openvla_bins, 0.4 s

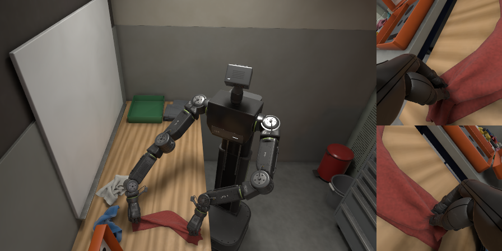R -271 513 1366, -2 81 59, 26 58 -77, 0, tips 12 33 105, 18 43 106, 4 43 106, -10 39 103, -23 40 92. L 18 557 1320, -3 80 60, 58 -47 66, 0, tips 14 -33 105, 18 -45 106, 4 -41 105, -11 -38 103, -23 -40 92. Base. Camera 1254, 2 -81 -59

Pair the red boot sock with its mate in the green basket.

128 128 128 128 128 128 2 128 128 128 128 128 128 128 128 128 128 128 128 128 128 128 128 129 128 128 127 127 0 128 128 128 128 128 128 128 128 128 128 128 128 128 128 128 128 128 128
